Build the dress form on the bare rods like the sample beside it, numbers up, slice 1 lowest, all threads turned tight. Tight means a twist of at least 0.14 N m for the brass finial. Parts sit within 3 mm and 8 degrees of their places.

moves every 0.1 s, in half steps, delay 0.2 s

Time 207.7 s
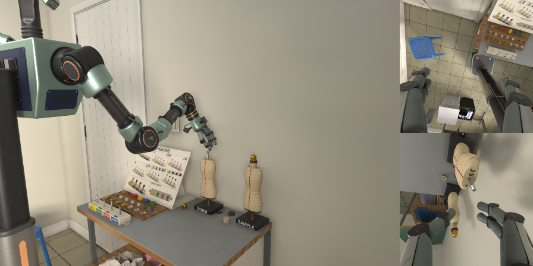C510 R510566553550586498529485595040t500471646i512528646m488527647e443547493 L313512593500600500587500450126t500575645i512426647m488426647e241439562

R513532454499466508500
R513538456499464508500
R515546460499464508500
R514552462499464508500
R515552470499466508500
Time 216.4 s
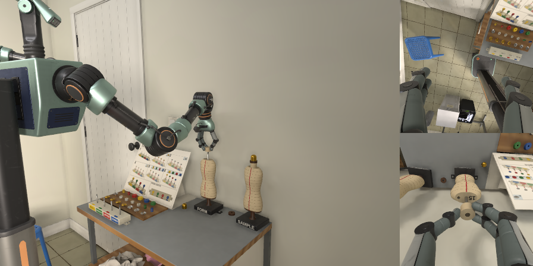C510 R506570561509598518418497557017t500483645i512518646m488516646e460548492 L313526593500600500587500450126t500575645i512426647m488426647e241454562

hold
hold
hold
R498504498
R500514498
R500524498
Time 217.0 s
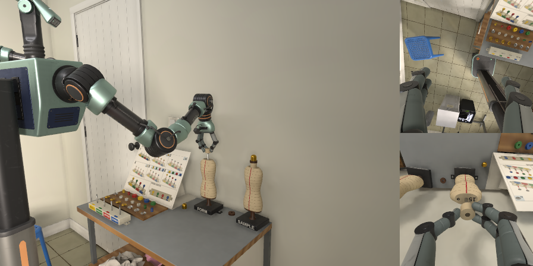C510 R506571561509598518418497557017t500483645i512518646m488516646e460549491 L313526593500600500587500450126t500575645i512426647m488426647e241454562

R498528498
R498524498
R498520498
R498514498
R498510498
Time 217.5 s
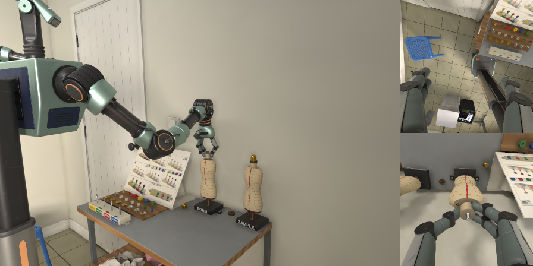C510 R506578561509598518418497557017t500483645i512518646m488516646e459551490 L313526593500600500587500450126t500575645i512426647m488426647e241454562

hold
hold
Rm500494498
Rt500500502i500501502m500502502
Rt500479506i500516504m500522506
Rt500464506i500540504m500540505
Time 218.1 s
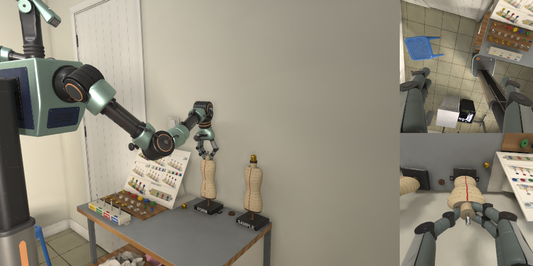C510 R506580561509598518418497557018t500483645i512518646m488516646e458551490 L313526593500600500587500450126t500575645i512426647m488426647e241453562

R500500498t500449499i500544502m500548499
Rt500462496i500538497m500530497
Rt500478495i500523495m500522495
Rt500490497i500513496
Rt500494498
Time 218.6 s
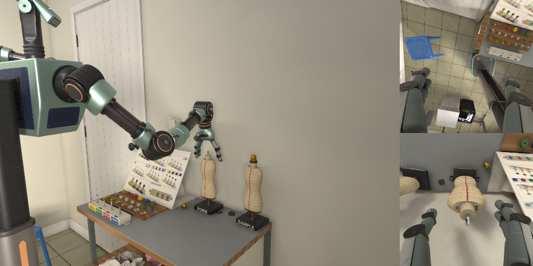C510 R506580561509598518418497557117t500431648i512565649m488564649e458551490 L313527593500600500587500450126t500575645i512426647m488426647e241453562

Rt500502499i500498499m500498499
R498494498t500511499i500488499m500489499
R498488498500502500500t500511500i500488500
R498476498500516500500t500511499i500489499m500490499
R498464498500530500500t500508500i500488500m500489500
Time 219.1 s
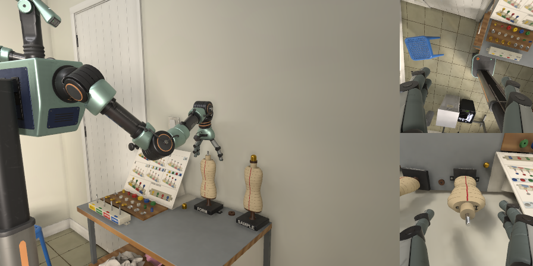C510 R506579561509598518418497557115t500433646i512565647m488565647e458551490 L313526593500600500587500450126t500575645i512426647m488426647e241454562

R496458499500538500500t500506500i500488500m500488500
R501458496500540500500t500505500i500487500m500488500
R520464489502538500500t500506500i500488495m500488498
R540472476506536499500t500507499i500488490m500488492
R560486465509534495500t500508500i500487485m500487487
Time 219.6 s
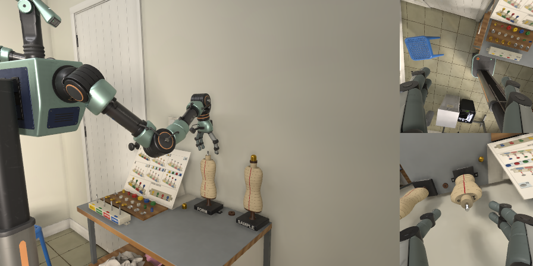C510 R507570561514598515438497578087t500444646i512547646m488548647e459550493 L313526593500600500587500450126t500575645i512426647m488426647e241453562

R568502456511530494500t500509498i500490489m500488487
R567526448511528492500t500510494i500496494m500496493
R562548441512526490500t500510490i500498498m500497496
R552570443510524487500t500511486
R543584448510522485500t500509495i500498499m500500499
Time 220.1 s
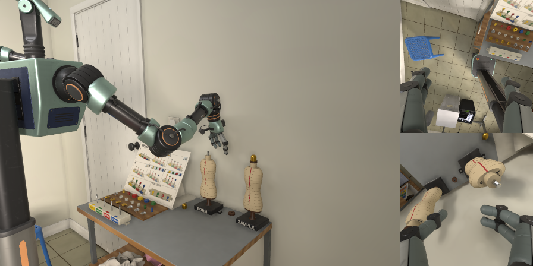C510 R523572551523596518462492592056t500458642i512531631m488532632e465546483 L313526593500600500587500450126t500575645i512426647m488426647e241454562

R531594458510522485500t500502502i500497499m500497499
R521600469510520485500t500498502i500500501m500499500
R512608478508518485500t500501495i500501501
R504608488508516485500t500501496i500501500
R500610498507516483500t500502498i500498499m500498499
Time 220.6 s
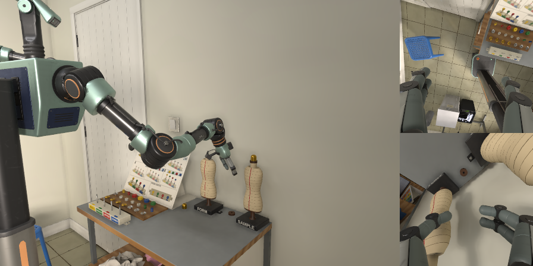C510 R533596540539590520480487597046t500466635i512529631m488529631e462551467 L313526593500600500587500450126t500575645i512426647m488426647e241453562

R501610508507514483500t500499500i500500499m500500499
R505606519507508483500t500502498i500498499m500498499
R508600526504502485500t500504497i500497499m500497499
R503584531504498486500
R497562530504496488500t500500499i500502501m500502501
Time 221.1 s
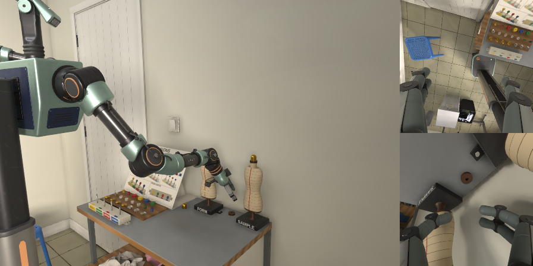C510 R535624541553582520489483598043t500468630i512528630m488528630e451560471 L313526593500600500587500450126t500575645i512426647m488426647e241453562

R495534519t500498500
R497508508500498498500t500498501
hold
R500496498i500501500m500501500
R500500498
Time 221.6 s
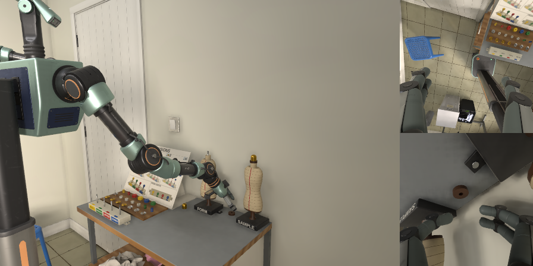C510 R535636547557579523485482597043t500469629i512529630m488529630e447562482 L313526593500600500587500450126t500575645i512426647m488426647e241453562

R500512498
R500524498500498500500
R500534498
R500538498
R500534498
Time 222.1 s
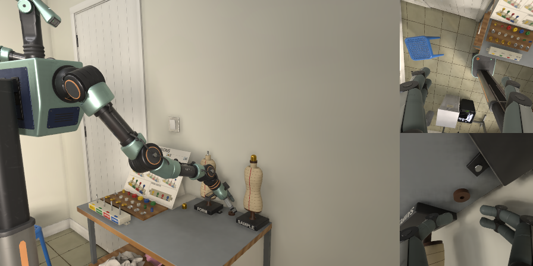C510 R535639546557579523485482597044t500469630i512530630m488530630e448561483 L313526593500600500587500450126t500575645i512426647m488426647e241453562

R500526498t500506500i500496500m500496500
R498516498t500513500i500488500m500488500
R498508498i500488500m500488500
Rt500499500i500500499m500500499
Rt500499499i500501499m500501499
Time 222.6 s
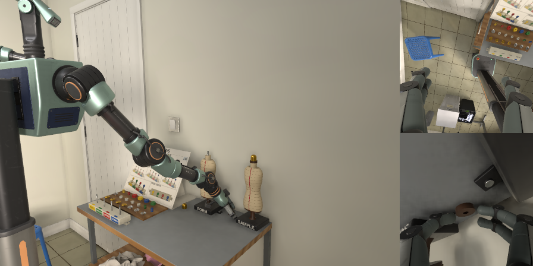C510 R535647547557579523484482597029t500477630i512523631m488523631e449558491 L313526593500600500587500450126t500575645i512426647m488426647e241453562

R498502498
Rt500502499i500498500m500499500
Ri500497500m500498500
Rt500502500
R499498496m500498500
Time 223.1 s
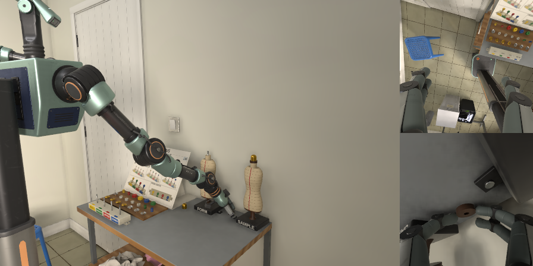C510 R535647547557579523484483597027t500478628i512522630m488522630e449558491 L313527593500600500587500450126t500575645i512426647m488426647e241453562

R499484496t500502500
R501462494i500497500
R506434485502502500500t500501500
R510416473502504500500
R508402475502506500500
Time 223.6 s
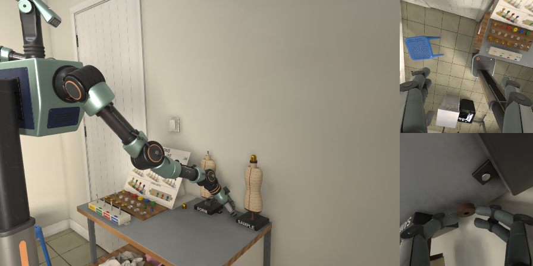C510 R536642546557579523485482597025t500479629i512522631m488520630e448560487 L313527593500600500587500450126t500575645i512426647m488426647e241453562

R504392485502506502500
R503386494502506502500t500502499m500499500
R500384502500506502500
R495388507500506502500t500503499i500497499
R492386513502506502500m500499500
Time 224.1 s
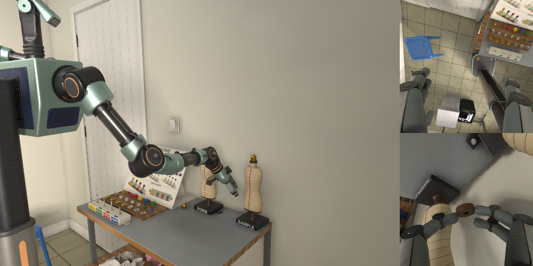C510 R537615542557579521490481598025t500479629i512521631m488519630e451560471 L313526593500600500587500450126t500575645i512426647m488426647e241453562

R483390520
R472392526500500500500t500503499i500496499m500499500
R458404532498498500500
R449408540498496500500m500499500
R440420547500496498500
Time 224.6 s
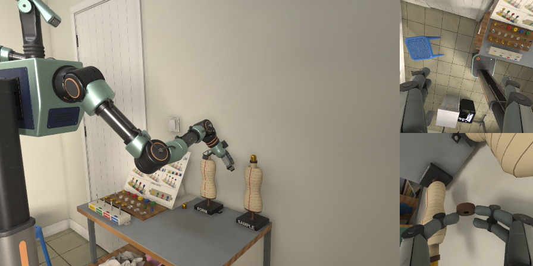C510 R532587547557580520493481598023t500480629i512521631m488518630e456556469 L313526593500600500587500450126t500575645i512426647m488426647e241453562

R433430550500494498500t500503498
R432448546498494498500m500499500
R435464538498494498500t500502499i500497499m500500501
R445488526498494498500
R455504515500494498500m500501500
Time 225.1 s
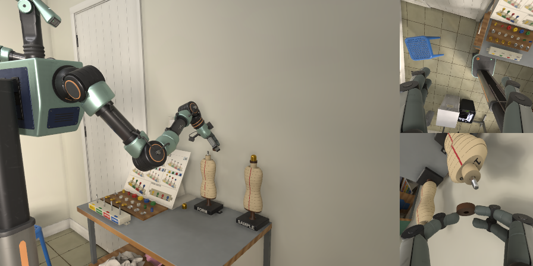C510 R516570559557579522488482598022t500480629i512521631m488517630e451559482 L313527593500600500587500450126t500575645i512426647m488426647e241453562

R475512504
R492510499
R500504498
hold
hold
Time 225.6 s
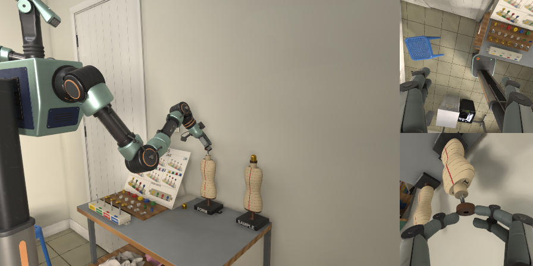C510 R508571562557578524484482597023t500480629i512521631m488518630e444563486 L313526593500600500587500450126t500575645i512426647m488426647e241453562

hold
R498496498492500499500
R499492496482500497500
R498490498478500497500
R500492498480500499500
R500498498
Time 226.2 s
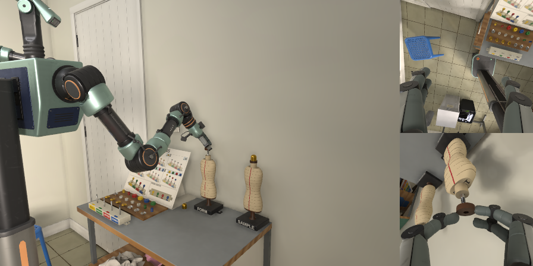C510 R508570562558579519484488598023t500480629i512521631m488518630e443563489 L313526593500600500587500450126t500575645i512426647m488426647e241453562

R501504496496500499500
R499504496
hold
hold
hold
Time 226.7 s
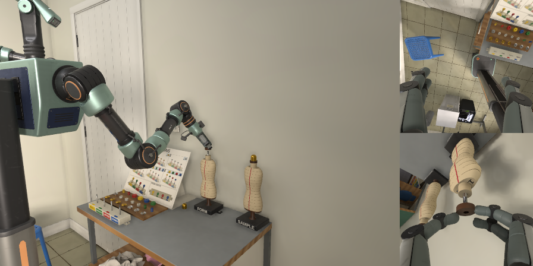C510 R508570562559580512484497599023t500480629i512521631m488518630e441562494 L313526593500600500587500450126t500575645i512426647m488426647e241454562

R500504498
R500508498
R501508496
R501508496
R500510498
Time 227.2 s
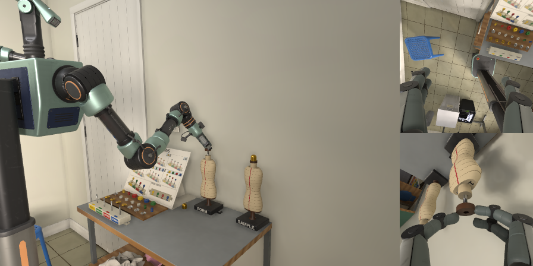C510 R508572562559580512484497599023t500480629i512521631m488518630e441562494 L313527593500600500587500450126t500575645i512426647m488426647e241453562

R498512498
hold
hold
hold
hold
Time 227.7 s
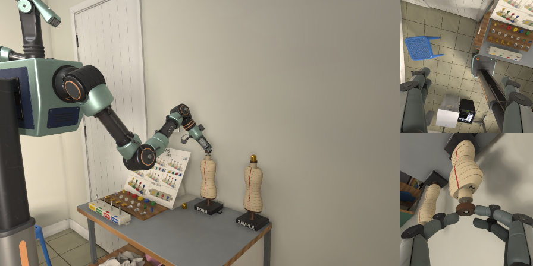C510 R508574562559580512484497599023t500480629i512521631m488518630e440563493 L313526593500600500587500450126t500575645i512426647m488426647e241453562

hold
R503498496
hold
R500498498
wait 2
R500508498
R500516498500500498500
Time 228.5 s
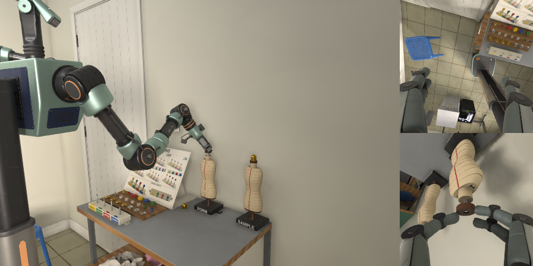C510 R509574562559580512484497599023t500480629i512521631m488518630e440563493 L313527593500600500587500450126t500575645i512426647m488426647e241453562

R498518498i500498500
R498512498
R501506496
hold
hold
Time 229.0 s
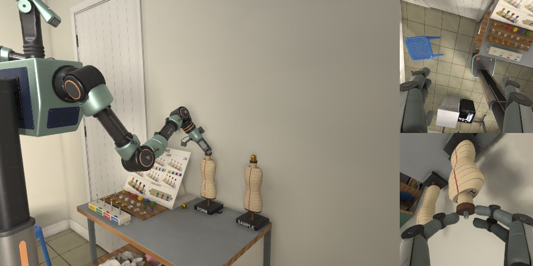C510 R508577562559580512484497599023t500480629i512521631m488518630e439564492 L313526593500600500587500450126t500575645i512426647m488426647e241453562

hold
Rt500500501i500500501m500502502
Rt500489511i500511511m500513512
Rt500471517i500531517m500534518
Rt500456515i500541514m500543514
Rt500458505i500536505m500537505
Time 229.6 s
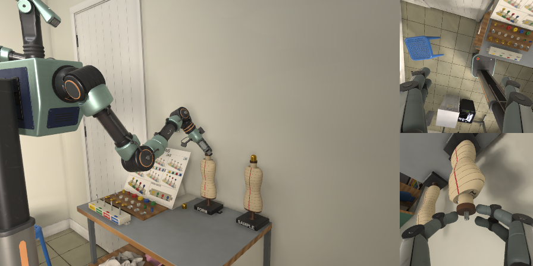C510 R509578562559580512484497599036t500474636i512528638m488526638e439564492 L313527593500600500587500450126t500575645i512426647m488426647e241453562

hold
Rt500487498i500511499m500510499
Rt500495499i500507499m500507499
Rt500497499i500504499m500505499
hold
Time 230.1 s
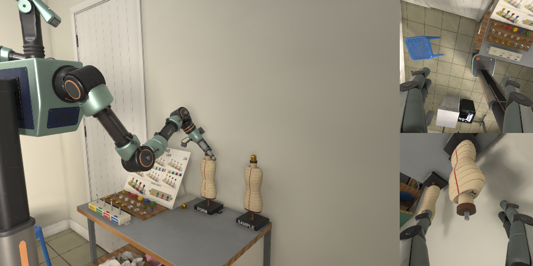C510 R509578562559580512484497599126t500426646i512571648m488570647e439564492 L313526593500600500587500450126t500575645i512426647m488426647e241453562

R500494498t500509500i500492500m500492500
R500488498t500513501i500489500m500488500
R498476498500492500500t500512500i500490499m500489499
R498460498500476500500t500509499i500491499m500490499
R494454497500464500500t500506499i500490499m500489499
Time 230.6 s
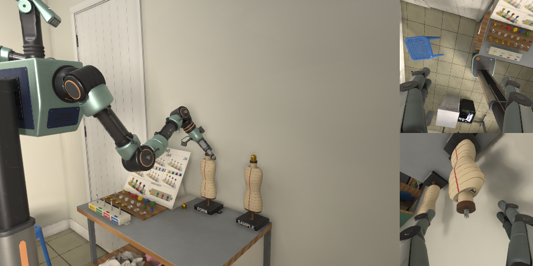C510 R509576562559580512484497599112t500435646i512564647m488564647e439564492 L313526593500600500587500450126t500575645i512426647m488426647e241453562

R489460492500460502500t500505500i500488500m500488500
R482472489497462504500t500506500i500488500m500487500
R476484488497462506500t500507500i500487500m500487500
R468494487497460508500t500508500i500488500m500488500
R462504484495462507500t500508500i500488500m500488500
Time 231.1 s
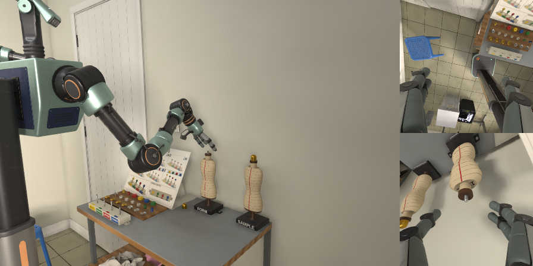C510 R506567561552581529454498589086t500445646i512548647m488546646e447562484 L313526593500600500587500450126t500575645i512426647m488426647e241454562

R458512483495462507500t500509500i500488500m500488500
R456522483493460509500t500509500i500488500m500489500
R456530483491462509500t500509500i500495500m500495500
R454536485491464509500t500511500i500495500m500496500
R454544487489462508500t500512500
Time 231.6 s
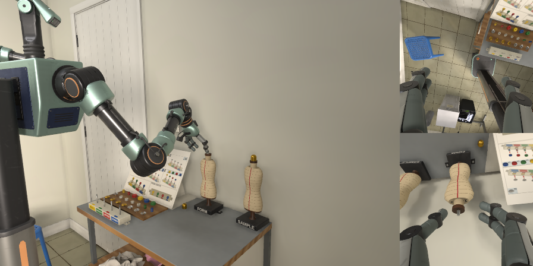C510 R495571558534585539426498567055t500458646i512530647m488529646e453559470 L313526593500600500587500450126t500575645i512426647m488426647e241453562

R455548489489462506500t500501500i500498500m500499500
R457552491489464506500t500503499i500495499m500496499
R460556496487464506500t500501500i500499500m500500501
R464560498485462504500t500506499i500498500m500498500
R467562503488464502500t500507499i500498499m500497499
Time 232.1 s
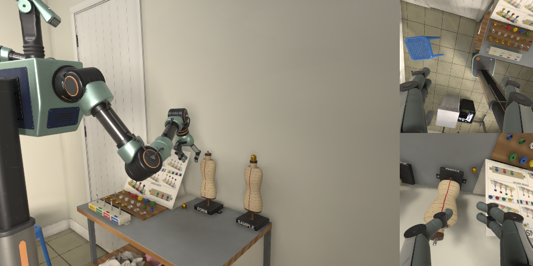C510 R483584555515591538408499539042t500467645i512525646m488526646e450561464 L313526593500600500587500450126t500575645i512426647m488426647e241453562

R471564505488464502500t500501500i500501500m500500499
R474564508488464502500t500502500i500499500m500499500
R480566509486462500500t500500501i500502501m500503501
R484566512488462498500m500502501
R488564512490462498500
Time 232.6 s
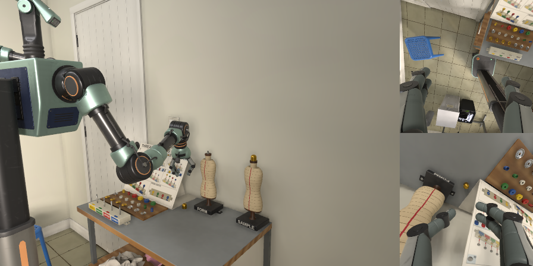C510 R475601557501596530400499506036t500472645i512525646m488525646e441567470 L313526593500600500587500450126t500575645i512426647m488426647e241453562

R492560513490462498500
R496558514490462496500
R498554512493462495500
R502552511495462495500
R506548511494462497500
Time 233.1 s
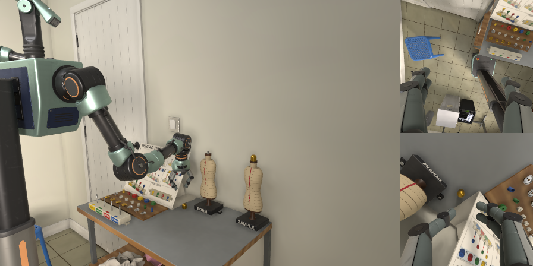C510 R472618560494598519404500471037t500472646i512526647m488526647e434568481 L313527593500600500587500450126t500575645i512426647m488426647e241453562

R513542510494464497500
R515534508496468497500
R517528505498474498500
R516520503498480498500
R512512500498488498500
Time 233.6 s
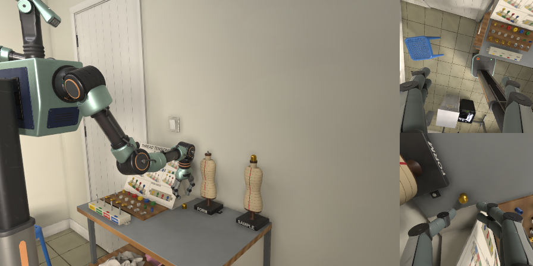C510 R475630563491599512418500442037t500472646i512526647m488526647e435566490 L313527593500600500587500450126t500575645i512426647m488426647e241453562

hold
hold
R500498498
hold
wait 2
R496520501
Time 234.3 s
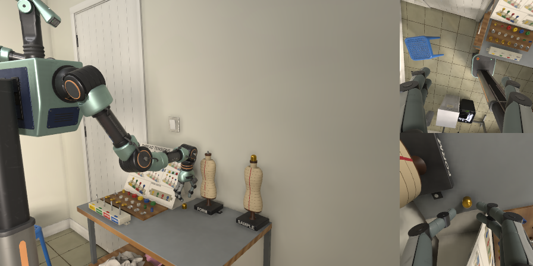C510 R477632564491599511423500436037t500472646i512526647m488526647e436565493 L313526593500600500587500450126t500575645i512426647m488426647e241453562

R491540503
R492546501
R496538499t500504500i500496500m500496500
R500528498t500512500i500488500m500488500
R500516498t500512500i500488500m500488500
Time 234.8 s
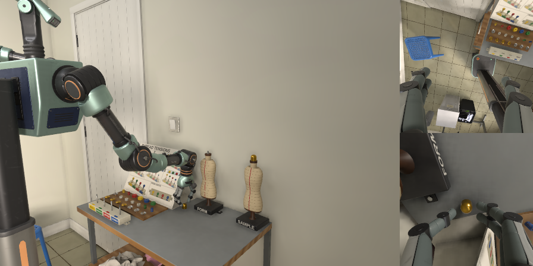C510 R476640564491599511423500437037t500473646i512526647m488526647e435565495 L313527593500600500587500450126t500575645i512426647m488426647e241453562

R500506498t500504499i500497499m500497499
Rt500506497i500496498m500496498
Rt500510496i500494497m500494497
Ri500493498m500493498
Ri500493498m500493498
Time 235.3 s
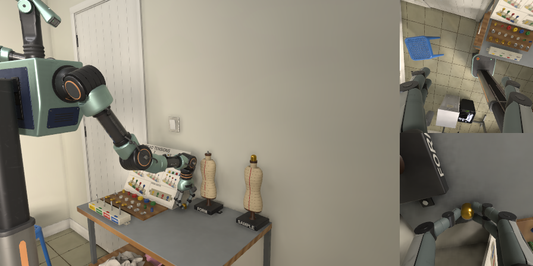C510 R476643564491599511423500437018t500483645i512517646m488517646e436564496 L313526593500600500587500450126t500575645i512426647m488426647e241453562

Ri500492498m500492498
hold
R500488498m500493498e502488502 L498488498e504486501
R500472498e502472502 L498472498e504468501
R500456498e502460502 L499456496e504452499
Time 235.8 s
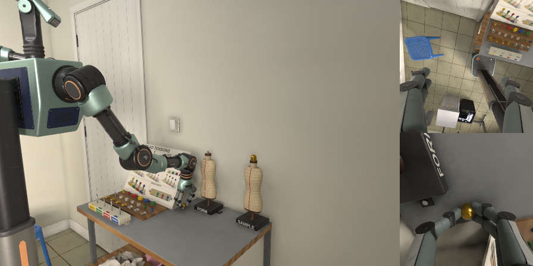C510 R476643564491599511423500437016t500484645i512516646m488516646e435564496 L313526593500600500587500450126t500575645i512426647m488426647e241453562

R500446498e500456500 L499448496e505442495
R501446496e500456500 L499446496e507442493
R501450496e502456502 L499452496e504448499
R498466498e501454506 L500468498e498468510
Re501468508 L500484498e498486512
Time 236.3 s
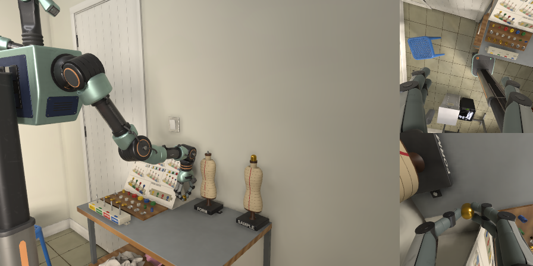C510 R476631564491599511423500437016t500484645i512516646m488516646e435555496 L313514593500600500587500450126t500575645i512426647m488426647e242442561

hold
hold
R500496498
hold
R501494496
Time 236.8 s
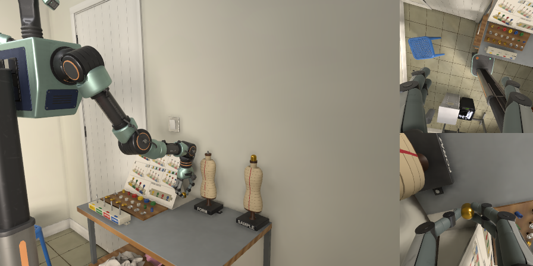C510 R476629565491599511423500437016t500484645i512516646m488516646e435549496 L313512593500600500587500450126t500575645i512426647m488426647e241438562

R500480498
R500462498
R506442501498498498500
R512430504
R515418510497498495500
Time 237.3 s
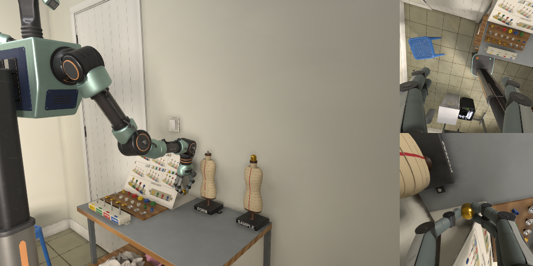C510 R476624564492599511423500437016t500484645i512516646m488516646e435549495 L313512593500600500587500450126t500575645i512426647m488426647e241438562

R518410515495498495500
R521402518495498495500
R526396516495500495500
R530398513497500495500
R537396510497502495500
